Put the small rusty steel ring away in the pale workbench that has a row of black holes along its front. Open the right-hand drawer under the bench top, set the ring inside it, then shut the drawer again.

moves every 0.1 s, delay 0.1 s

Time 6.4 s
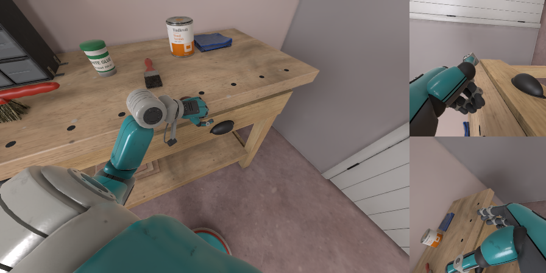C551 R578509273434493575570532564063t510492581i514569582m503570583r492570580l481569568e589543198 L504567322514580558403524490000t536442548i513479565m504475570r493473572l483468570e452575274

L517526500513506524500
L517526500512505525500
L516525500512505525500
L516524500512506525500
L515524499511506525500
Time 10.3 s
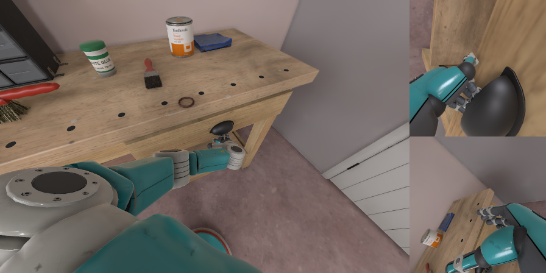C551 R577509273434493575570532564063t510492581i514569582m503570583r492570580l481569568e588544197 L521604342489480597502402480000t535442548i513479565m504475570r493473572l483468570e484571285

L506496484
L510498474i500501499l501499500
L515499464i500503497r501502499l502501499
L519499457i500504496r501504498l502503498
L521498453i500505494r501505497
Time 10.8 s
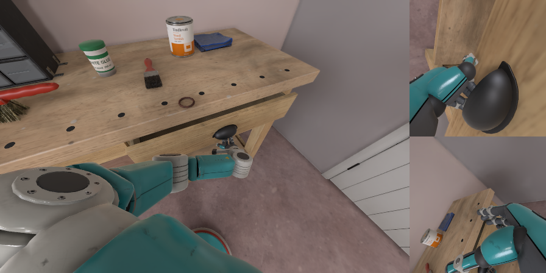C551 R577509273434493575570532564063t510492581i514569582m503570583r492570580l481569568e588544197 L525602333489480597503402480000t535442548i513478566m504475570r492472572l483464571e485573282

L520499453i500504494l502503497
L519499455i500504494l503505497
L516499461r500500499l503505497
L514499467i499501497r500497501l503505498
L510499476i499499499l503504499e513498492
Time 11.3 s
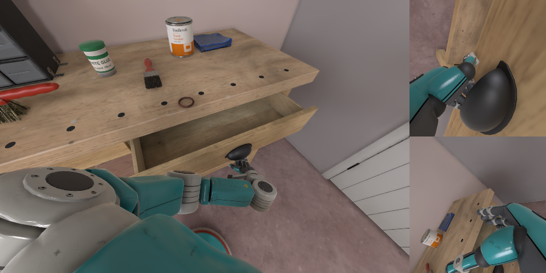C551 R577509273434493575570532564063t510492581i514569582m503570583r492570580l481569568e588544197 L535602312489479597503402480000t536442548i513481562m504475570r493476570l483466569e492576273

L506498483i500498502l503503501e510497498
L502499491i500497504l503502501
Li501497505l502501501
L499499499l502502499
Li500501500l501501498
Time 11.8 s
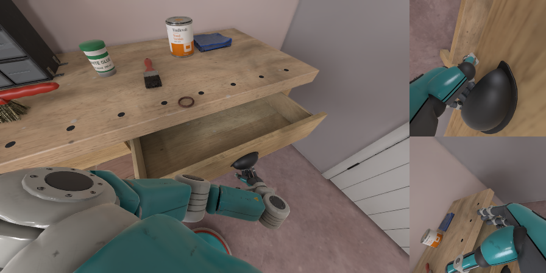C551 R577509273434493575570532564063t510492581i514569582m503570583r492570580l481569568e588543198 L538601304489479597503402480000t535442548i513477567m504475570r493474571l484465572e496576271

Li500502498r500500501l500497499
L498504500i500502497l500497499
L497512502i500501498l500499499e504497500
L499516498l501502499e509496498
L504517489e515495491
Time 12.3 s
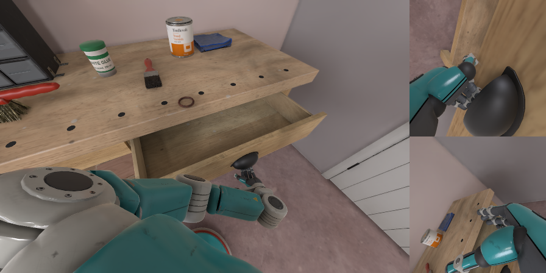C551 R577509273434493575570532564063t510492581i514569582m503570583r492570580l481569568e588543198 L538605305489479597503402480000t535442548i513479565m504475570r493474572l483462570e496575271

L510507482499504497500l502502500e511497492
L516489478496512491500
L521476479494517485500
L525472483493519481500
L531473491494516478500e502492514
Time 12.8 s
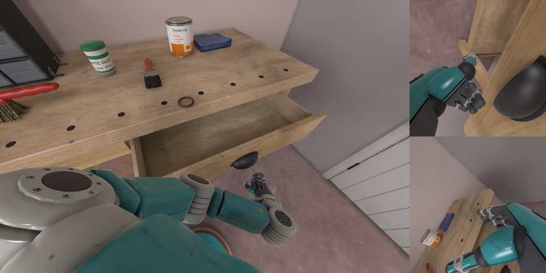C551 R577509273434493575570532564063t510492581i514569582m503570583r492570580l481569568e588543198 L547602296503486599484402487000t536442548i513479564m504475570r493474572l483464571e497575271

L535476501494512475500e510487514
L529484505495508479500e510488510
L514492503498504489500e506493505
hold
hold
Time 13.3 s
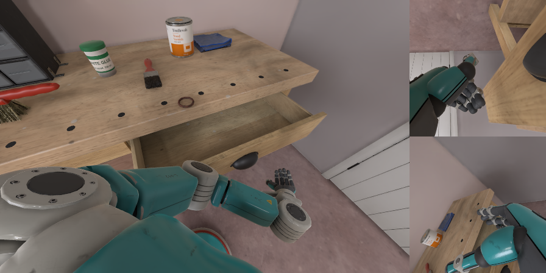C551 R577509273434493575570532564063t510492581i514569582m503570583r492570580l481569568e588543198 L560594295516490598454411499000t535442548i513479564m504475570r493474572l483464571e499571276

hold
Lt502503503i501494505m500501491r501503491l503507494
Lt503512511i499478509m500497479r500501474l504513479
Lt498526520i497468508r500500476l503509472
Lt485546527i497473509l503501478
Lt473551522i498473507l502498490
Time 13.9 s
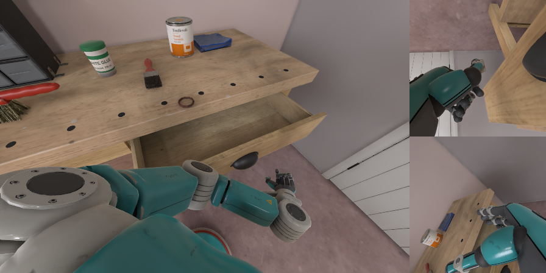C551 R577509273434493575570532564063t510492581i514569582m503570583r492570580l481569568e588543198 L560594296516490598454411498000t538453559i512459573m504473551r494476549l485478550e499571276

Lt476538512r500499498
Lt487521501r500499498l500499498
Lt495509499i500496500
Lt497505499
L501498501499500498500t498500498i500502498
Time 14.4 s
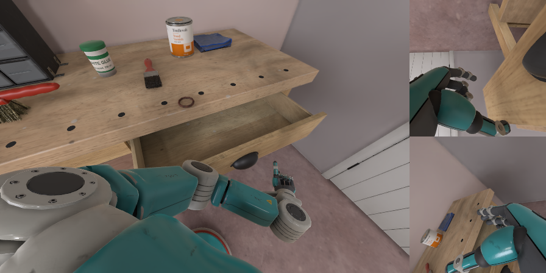C551 R577509273434493575570532564063t510492581i514569582m503570583r492570580l481569568e588543198 L560594296516490598454411498044t512505580i510432580m504472549r493474544l486475539e499571276

L511492510496501488500t499492494i500511492e505491508
L521485520493502478500t499489492i500511493e507486514
L525480529490502474500t499490494i500510495e506484516
L522476533487501474500t500490497i501509499e504485515
L515471536484500475500t501489499i500505500
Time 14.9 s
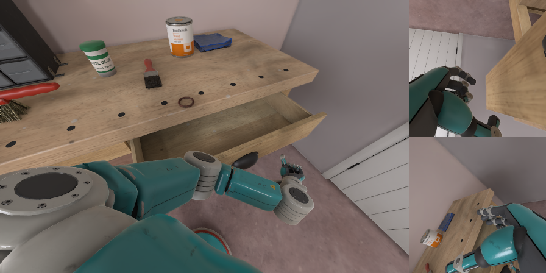C551 R577509273434493575570532564063t510492581i514569582m503570583r492570580l481569568e588543198 L568589303516495599433426507029t510496573i510444573m504472549r493474544l486474539e501566281

L507467537482500477500t501495500i501505500
L494465536480500479500i500504500
L480466535479499481500
L466473532479499483500t500500499
L455482529479499485500t500499499i500501499
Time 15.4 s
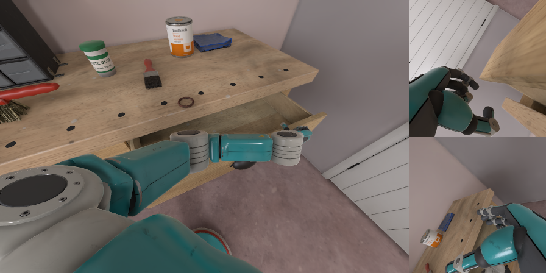C551 R577509273434493575570532564063t510492581i514569582m503570583r492570580l481569568e588543198 L569574322518522596410464525017t511489573i511452573m504472549r493474544l486474539e494560292

L447490524480498488500t500494499i501506498r500500499
L444495519481496490500t500497500i500501500r500499500
L444495515480495491500i500499500
L443493513479493493500
L443491510478492494500i500499500
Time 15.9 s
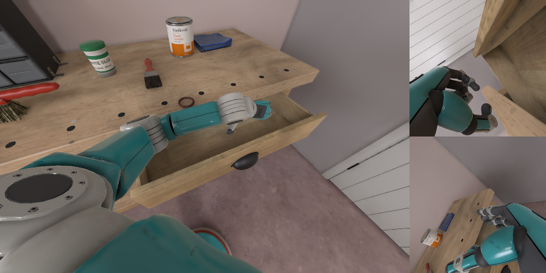C551 R577509273434493575570532564063t510492581i514569582m503570583r492570580l481569568e588544197 L543569334521551583404495527012t511485572i511454573m504472549r493473544l486474539e468557298

L443490508477490495500
L444488506475488496500
L446487504475487497500
L449490503475486498500
L451493503475484499500
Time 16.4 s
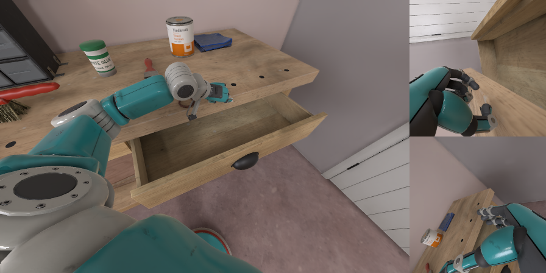C551 R578509273434493575570532564063t510492581i514569582m503570583r492570580l481569568e589544197 L514564338513580558401511507013t511485572i511453573m504472549r493473544l486474539e446546296

L455495503475484499500
L458498502475484499500
L463501502476484499500
L468503501478484500500
L478504500483487500500
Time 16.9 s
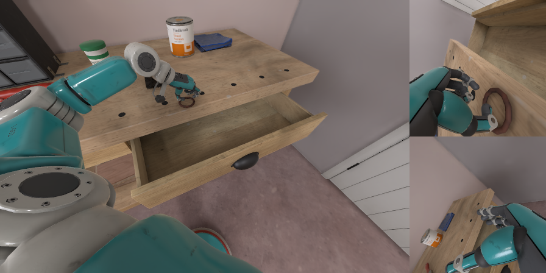C551 R578509273434493575570532564063t510492581i514569582m503570583r492570580l481569568e589544198 L491563339504598520404509473013t511485572i511453573m504472549r493473544l486474539e436537291

L486505500488491500500
L493503499494495500500
hold
hold
hold
